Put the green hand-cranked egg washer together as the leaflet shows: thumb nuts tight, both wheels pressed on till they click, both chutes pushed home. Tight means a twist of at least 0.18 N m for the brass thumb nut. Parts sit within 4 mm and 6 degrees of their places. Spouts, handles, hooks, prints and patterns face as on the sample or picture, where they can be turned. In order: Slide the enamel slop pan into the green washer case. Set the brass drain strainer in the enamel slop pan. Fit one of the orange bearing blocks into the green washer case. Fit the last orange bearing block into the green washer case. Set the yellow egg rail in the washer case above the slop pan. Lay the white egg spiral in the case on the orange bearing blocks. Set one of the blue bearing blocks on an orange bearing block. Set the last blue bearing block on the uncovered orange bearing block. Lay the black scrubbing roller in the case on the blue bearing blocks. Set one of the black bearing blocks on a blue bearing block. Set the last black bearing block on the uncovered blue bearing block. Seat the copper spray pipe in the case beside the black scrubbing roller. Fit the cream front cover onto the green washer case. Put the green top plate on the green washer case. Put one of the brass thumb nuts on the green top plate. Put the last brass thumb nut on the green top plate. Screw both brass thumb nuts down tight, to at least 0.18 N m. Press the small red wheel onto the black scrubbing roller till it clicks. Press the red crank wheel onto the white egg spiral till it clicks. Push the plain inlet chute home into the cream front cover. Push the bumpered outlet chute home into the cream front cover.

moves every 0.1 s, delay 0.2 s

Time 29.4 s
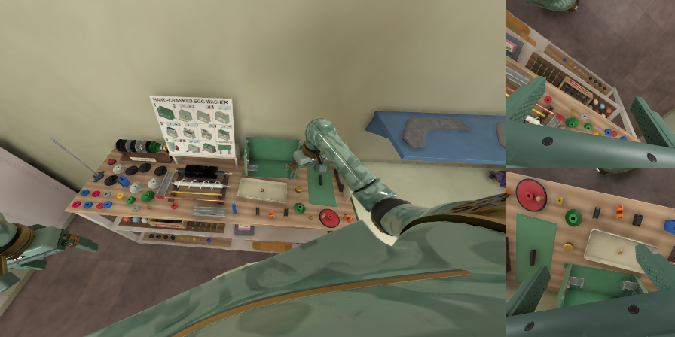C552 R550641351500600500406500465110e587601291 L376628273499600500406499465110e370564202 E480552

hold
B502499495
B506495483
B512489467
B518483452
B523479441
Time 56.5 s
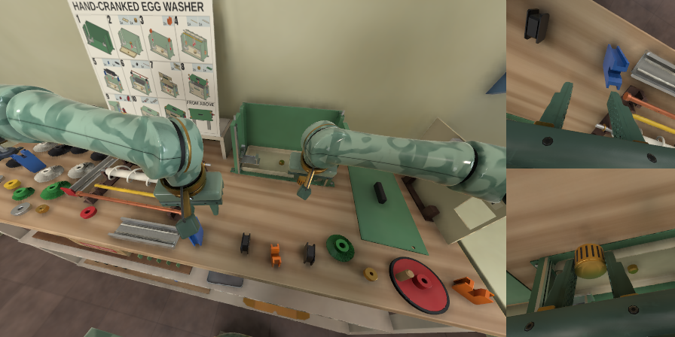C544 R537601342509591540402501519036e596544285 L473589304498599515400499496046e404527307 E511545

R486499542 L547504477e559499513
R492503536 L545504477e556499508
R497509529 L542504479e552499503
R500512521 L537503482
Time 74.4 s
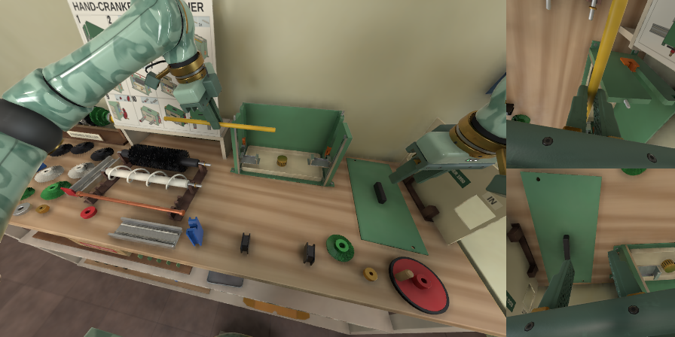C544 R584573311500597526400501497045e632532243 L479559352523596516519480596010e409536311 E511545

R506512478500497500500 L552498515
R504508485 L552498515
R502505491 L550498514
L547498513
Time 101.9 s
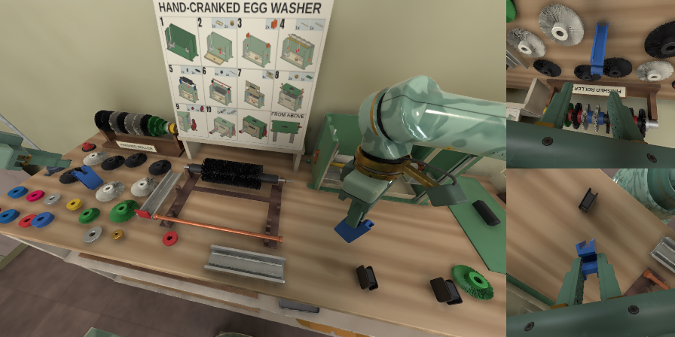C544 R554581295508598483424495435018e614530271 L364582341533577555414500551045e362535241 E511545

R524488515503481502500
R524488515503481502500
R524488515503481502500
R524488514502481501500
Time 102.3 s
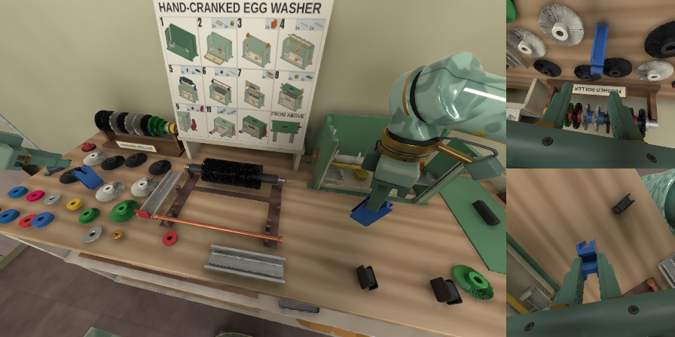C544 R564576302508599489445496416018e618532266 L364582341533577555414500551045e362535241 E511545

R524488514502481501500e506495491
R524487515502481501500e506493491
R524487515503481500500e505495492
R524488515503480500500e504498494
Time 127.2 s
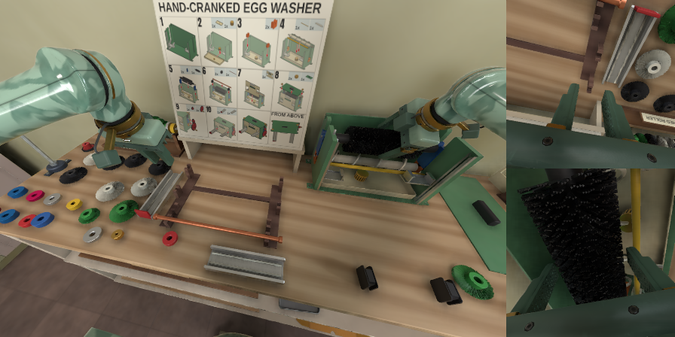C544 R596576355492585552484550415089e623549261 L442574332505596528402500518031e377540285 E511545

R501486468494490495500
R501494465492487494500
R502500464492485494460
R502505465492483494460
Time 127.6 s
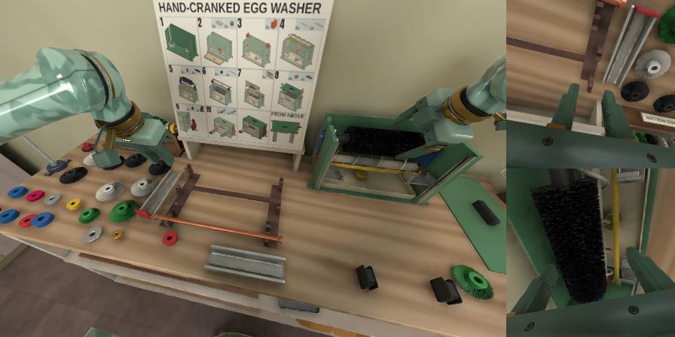C544 R596568344491588546495546411089e626544256 L442574332505596528402500518031e377540285 E511545

R502508465492482495474
R501510465492482496500
R501511465492483497500
R501512465492482498500
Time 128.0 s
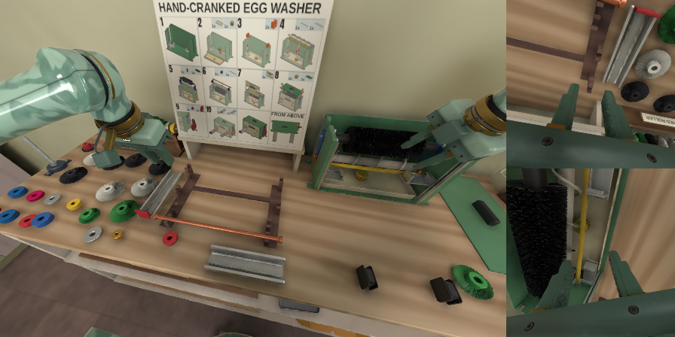C544 R597570329489593534521536409045e630543248 L442574332505596528402500518031e377540285 E511545

R501513466492482498500
R502514466492482498500
R502514466492482499500
R501514466492482499500
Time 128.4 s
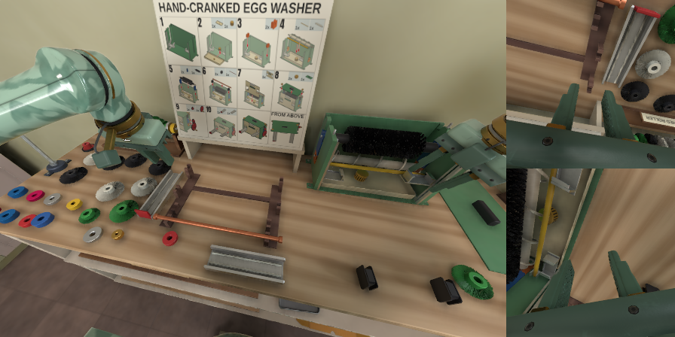C544 R598576315485597521545525414045e633543241 L442574332505596528402500518031e377540286 E511545

R501514467492482499500
R502514467492482499500
R502514466492482499500
R502514466492483499500
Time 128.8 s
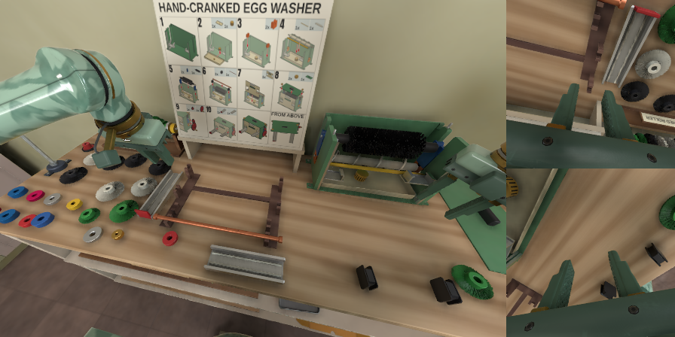C544 R598582301483598506566515427045e635544233 L442574332505596528402500518031e377540286 E511545

R503514467492483499500
R503514467492482499500
R503513468493482499500
R503512469493484499500
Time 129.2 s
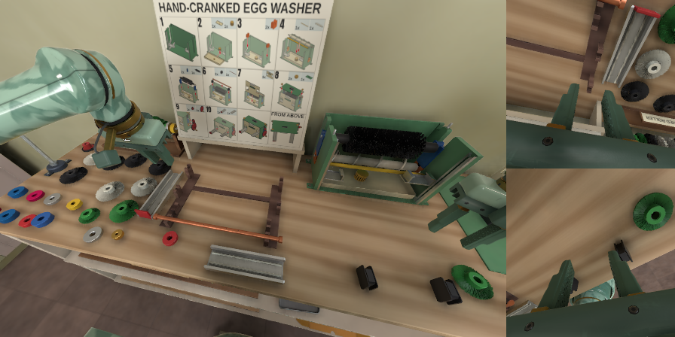C544 R600588286485598490583507445045e636544227 L442574332505596528402500518031e377540286 E511545

R502511471493485499500
R502510476494487499500
R502507481496490500500
R501505486497493500500
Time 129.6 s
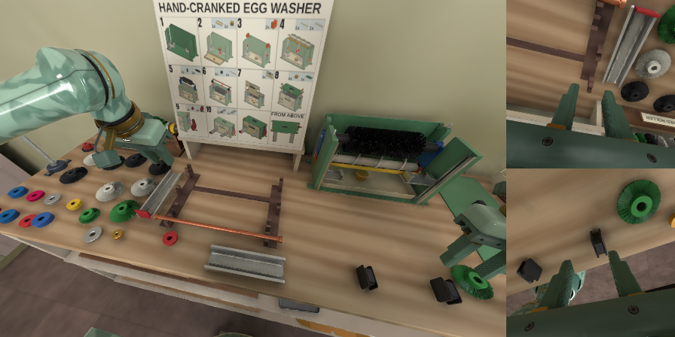C544 R601593274491597478594501466045e637544221 L442574332505596528402500518031e377540286 E511545

R501503491498495500500
R501501495
R500500498
hold
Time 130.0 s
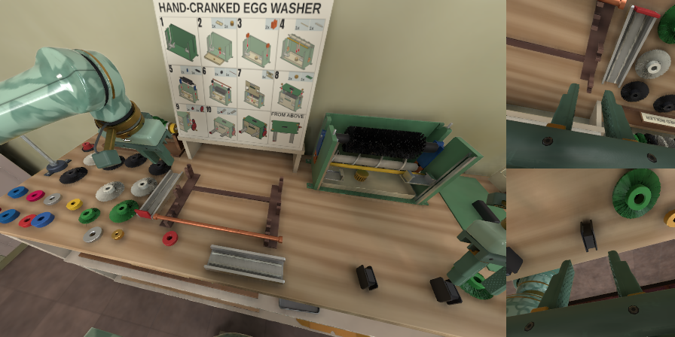C544 R601595269493596473597500476045e637544218 L442574332505596528402500518031e377540286 E511545

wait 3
R500500500
hold
R500500500
R500500500
hold
hold
R500506500
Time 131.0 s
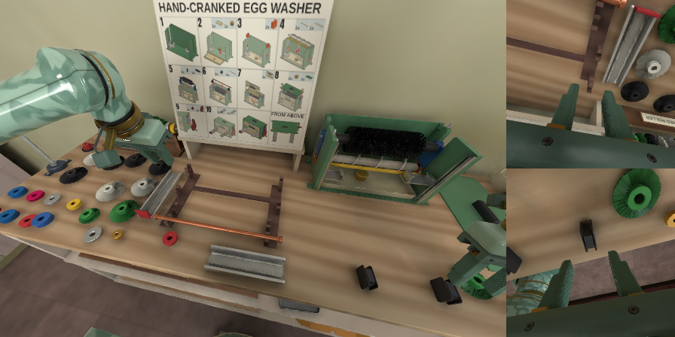C544 R601595269493596473597500476045e637544218 L442574332505596528402500518031e377540286 E511545

R501514500499501499500
R501520499499502499500
R500521500
R500519499
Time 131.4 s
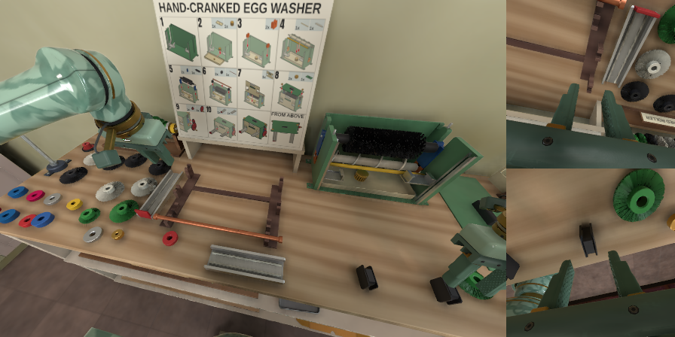C544 R602599269494596472597499475045e637545219 L442574332505596528402500518031e377540286 E511545

R500516499
R500512500
R500509500
hold
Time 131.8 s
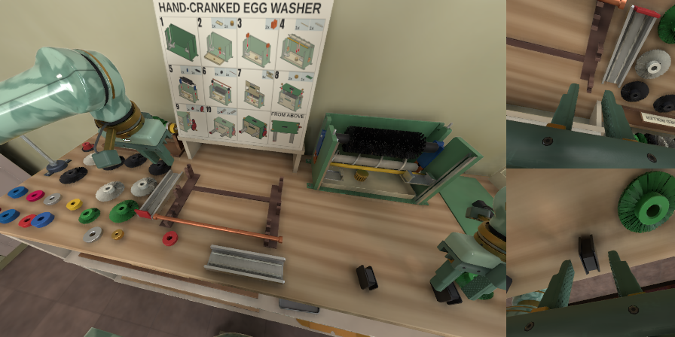C544 R601607269493596472597499474045e637547219 L442574332505596528402500518031e377540286 E511545

hold
R500500500
hold
R500500500500500500460
R500499499500500500460
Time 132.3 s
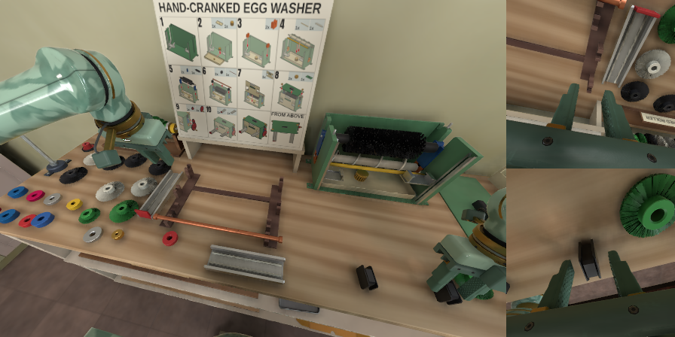C544 R602609269493596473597499474045e637547219 L442574332505596528402500518031e377540286 E511545

R500499499500500500466
hold
R500498500
R500493500
R500486500500501500500
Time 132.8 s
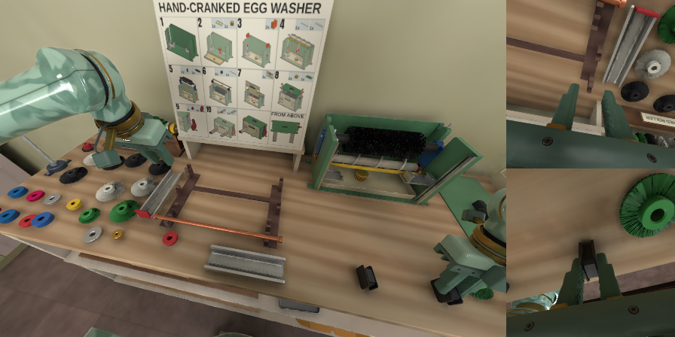C544 R602609269493596473597499474018e637547219 L442574332505596528402500518031e377540286 E511545

R501479502501504499500
R502476506501508498500
R503478509501513497500
R505482512502516497500
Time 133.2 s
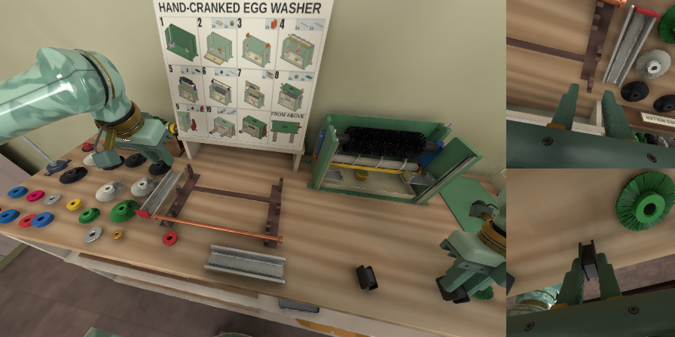C544 R602604269493596473596499472018e637546218 L442574332505596528402500518031e377540286 E511545

R506484514502517496500
R506484514502518496500
R505484514502518496500
R505484514502518496500
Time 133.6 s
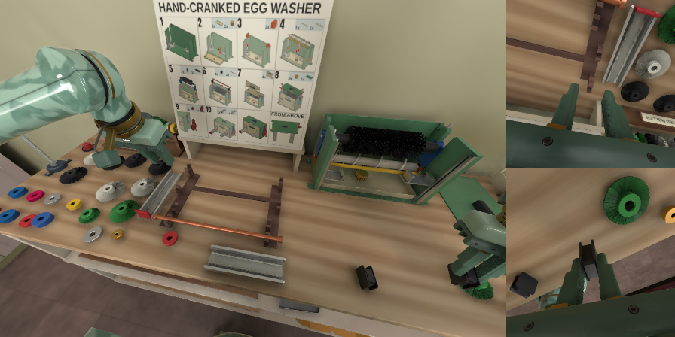C544 R604596274493597477587495451018e637545220 L442574332505596528402500518031e377540286 E511545

R506484514502519496500
R506484514502519496500
R506484514502518496500
R506483514502518496500
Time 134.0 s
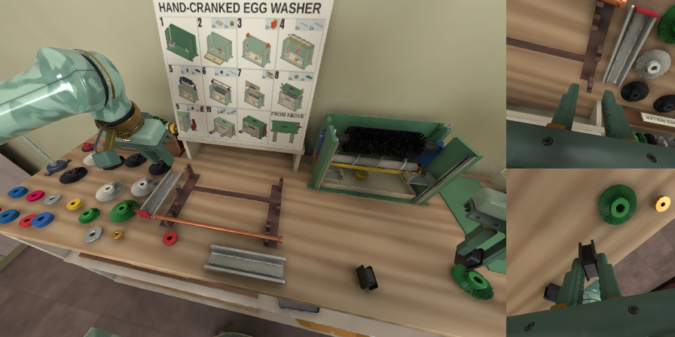C544 R606589280493598482570492429018e637544223 L442574332505596528402500518031e377540286 E511545

R506483514503518496500
R506483514503519497500
R506484514502519497500
R506484514502518497500
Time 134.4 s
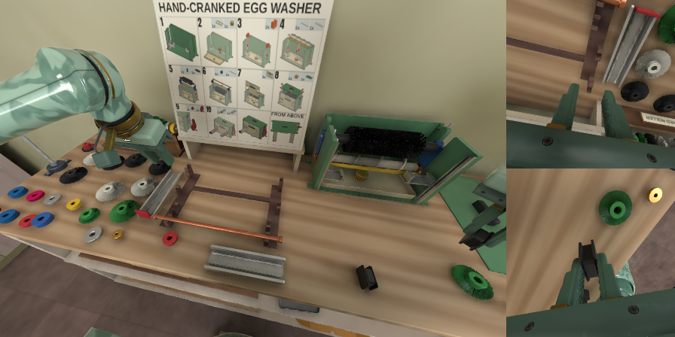C544 R609582287494599487548491413018e636542227 L442574332505596528402500518031e377540285 E511545

R506484514503518498500
R506483514503519498500
R505483514503519498500
R505484514503518498500
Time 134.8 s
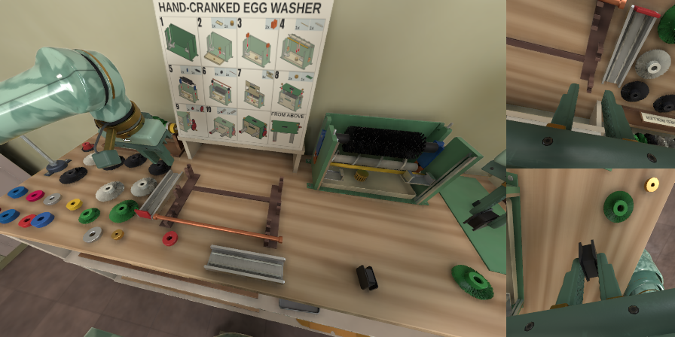C544 R612575293495600492522493403018e636540230 L442574332505596528402500518031e377540285 E511545

R506484514503518498500
R507484514503519499500
R506485514503519499500
R506486515503518499500
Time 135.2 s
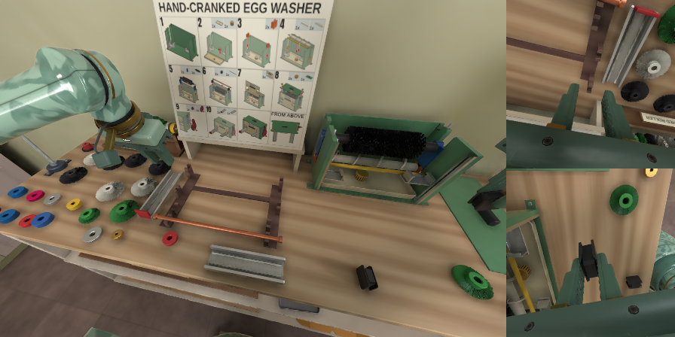C544 R614568299497600497494497400018e635537234 L442574332505596528402500518031e377540286 E511545

R506487515503518500500
R507487516503519500500
R507488516503519500500
R507490517503518500500
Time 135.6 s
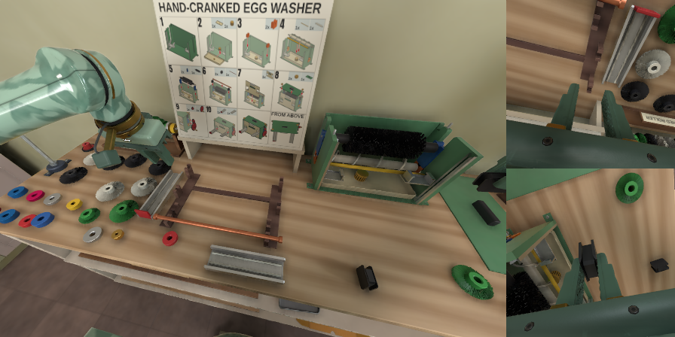C544 R617562306497600502467501406018e634533238 L442574332505596528402500518031e377540286 E511545

R507491518503518501500
R508492518503519501500
R508492518504519501500
R508493519504518501500
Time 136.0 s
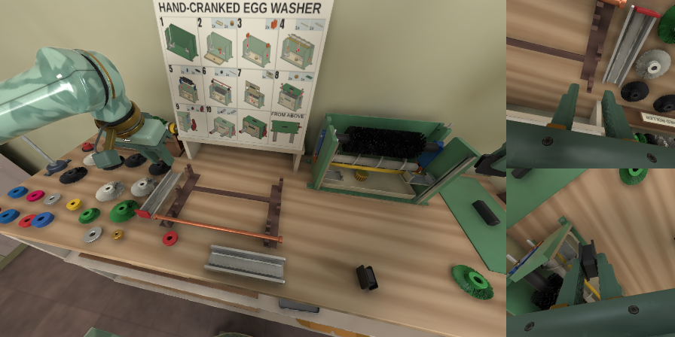C544 R620558313498600507442504419018e632531243 L442574332505596528402500518031e377540286 E511545

R508494519504518502500
R508496519503519502500
R508496520503519502500
R508496520504518502500
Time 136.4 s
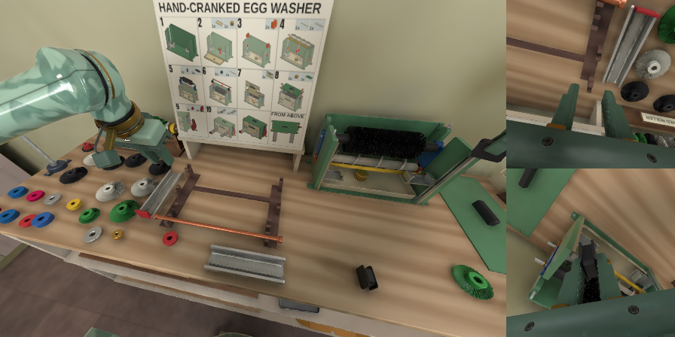C544 R623555322498599512422506438018e629529248 L442574332505596528402500518031e377540285 E511545

R509496520504518502500
R509496520504518502500
R509496521504519502500
R508496520504519502500
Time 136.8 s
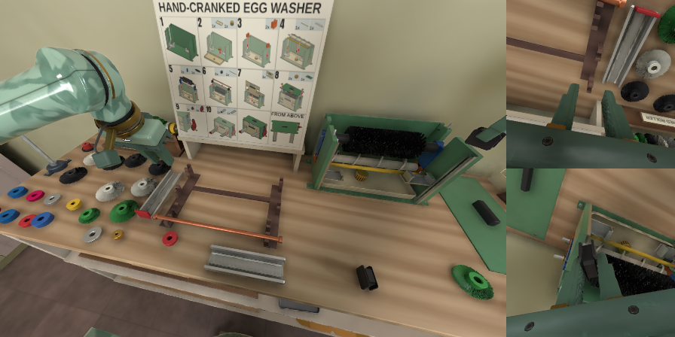C544 R627554330499599517408506462018e626528254 L442574332505596528402500518031e377540286 E511545

R508496520504518501500
R509496520504518501500
R509497519504518502500
R508499517504516502500
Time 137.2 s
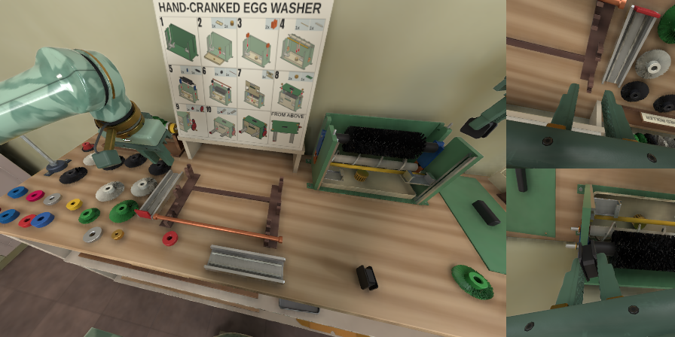C544 R631553339501598522401504489018e622526260 L442574332505596528402500518031e377540286 E511545

R506503514503513501500
R505507511502510501500
R503510507501507501500
R502510503e501502497
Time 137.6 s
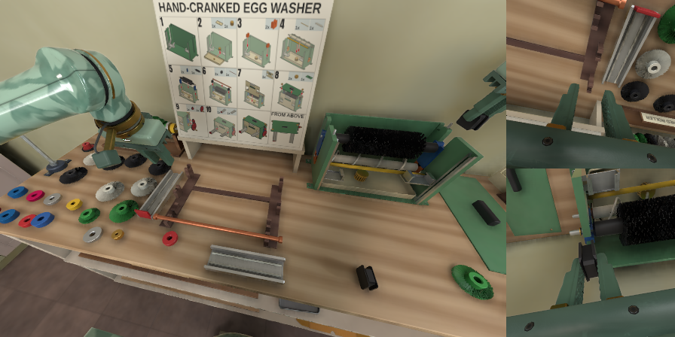C544 R634553347505596526401501513018e617525266 L442574332505596528402500518031e377540285 E511545

R500506500
R500501499501500500500
hold
hold
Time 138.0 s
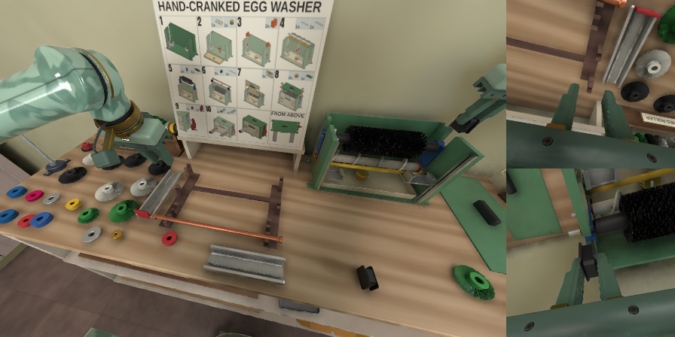C544 R635556349506596527402500519018e617525266 L442573331505596528402500518031e377540285 E511545

R499503499
R499507499
R499508499
R500508499
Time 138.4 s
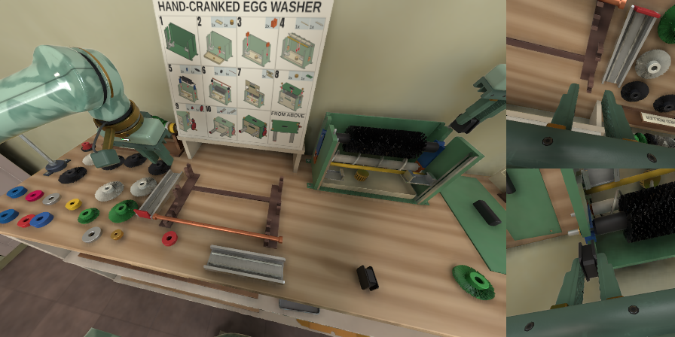C544 R635557349506596527402500519018e618525266 L442573331505596528402500518031e377540285 E511545

R500511499
R500514499
R500514499500499500500
R500513499
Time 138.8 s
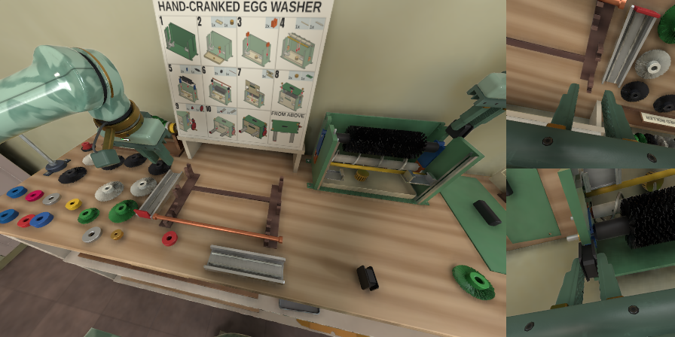C544 R635561348505596527402500519018e619528265 L442573331505596528402500518031e377540285 E511545

R500511500
R500507500
R500503499
hold
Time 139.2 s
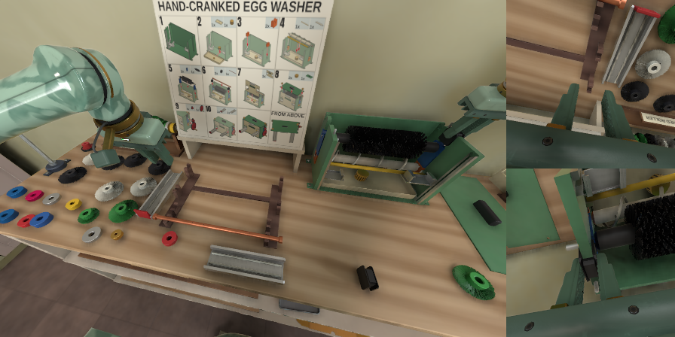C544 R635567349505596527402500518018e620531264 L442573331505596528402500518031e377540285 E511545

hold
hold
R500500500500500500513
hold
hold
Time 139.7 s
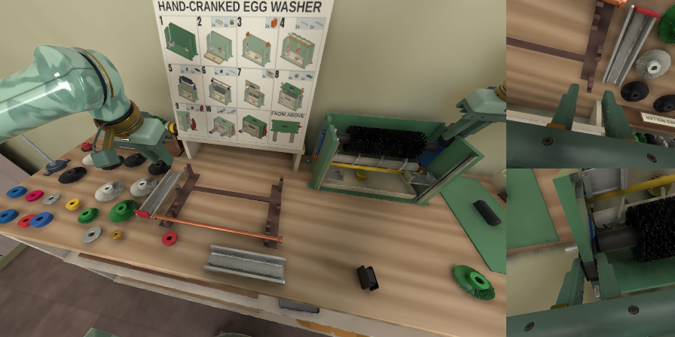C544 R635568348505596527402500518018e620531263 L442573331505596528402500518031e377540285 E511545

R500499499
R500495499
R500489499
R498482498499500500500
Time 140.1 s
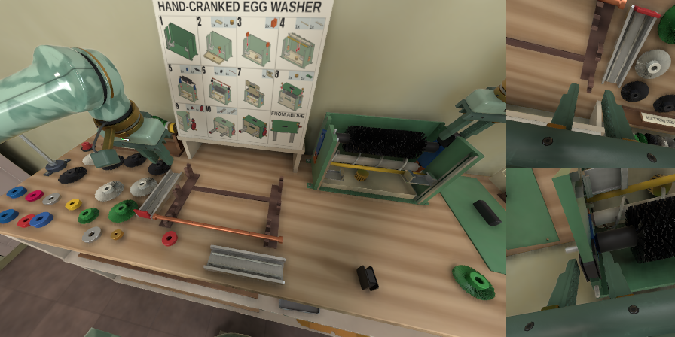C544 R635568349505596527402500518031e620531264 L442573331505596528402500518031e377540285 E511545

R495476495
R487476487498500500500
R476484475495500501500
R468493466493500501514
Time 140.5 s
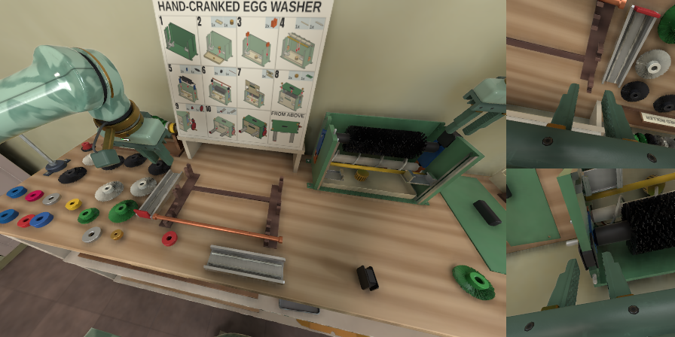C544 R634561348505596527402500518031e619528264 L442573331505596528402500518031e377540285 E511545

R463499462492499501500
R462505460491499502500
R463511461491499502500
R463516461491499502500
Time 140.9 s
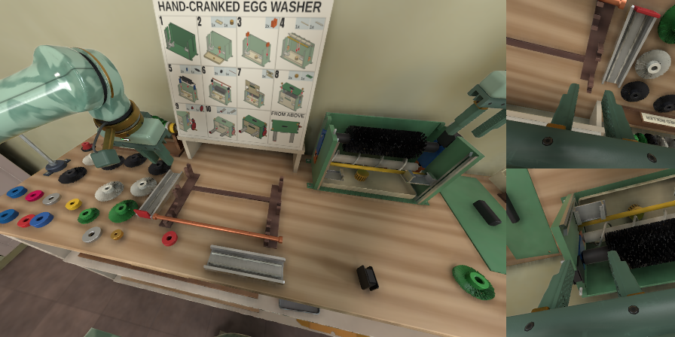C544 R622557335505598519402501518045e625526256 L442573331505596528402500518031e377540285 E511545

R464520462491499502500
R464523463491499502500
R465525464491499502500
R465525464491500502500
